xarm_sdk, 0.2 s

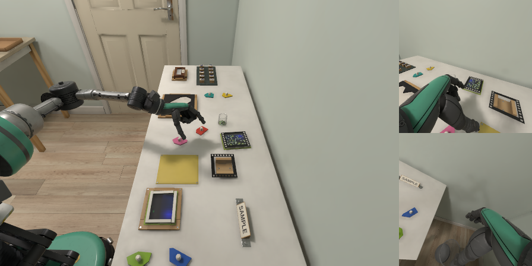R 571 -98 1044, 0 -1 -100, 99 -11 0, 96, tips 15 -12 123, 21 106 124, 4 106 125, -13 107 122, -28 104 102. L 598 492 895, 61 -28 -74, -56 -82 -15, 58, tips 15 3 124, 15 -97 126, 6 -43 74, -10 -40 66, -21 -39 59. Base. Camera 730 -74 1410, -14 72 -68, 98 20 1
right.set_servo_cartesian([571.3, -97.8, 1044.4, 180.0, 0.4, 83.9])
right.set_gripper_position(850)
right.move_thumb(15.0, -12.1, 123.1)
right.move_index(21.1, 105.7, 124.2)
right.move_middle(4.0, 106.3, 125.3)
right.move_ring(-12.5, 106.7, 121.6)
right.move_little(-28.1, 104.4, 102.2)
left.set_servo_cartesian([598.4, 491.6, 895.5, -168.8, -41.0, -41.5])
left.set_gripper_position(517)
left.move_thumb(15.3, 3.1, 124.5)
left.move_index(14.8, -97.1, 125.6)
left.move_middle(6.3, -43.5, 74.0)
left.move_ring(-9.5, -40.2, 65.6)
left.move_little(-21.4, -39.2, 59.2)
base.move(0.0, 0.0, 0.0)

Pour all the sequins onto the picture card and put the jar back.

right.set_servo_cartesian([571.7, -97.9, 1044.2, 180.0, 0.4, 83.9])
right.move_thumb(14.9, -12.0, 123.1)
left.set_servo_cartesian([618.0, 552.8, 895.5, -165.0, -48.0, -37.1])
left.set_gripper_position(520)
left.move_thumb(15.5, 3.5, 124.8)
left.move_index(15.2, -97.3, 125.2)
left.move_middle(6.3, -43.6, 73.3)
left.move_ring(-9.5, -40.3, 65.6)
left.move_little(-21.1, -38.4, 58.5)
base.move(-0.1, 0.0, 0.0)
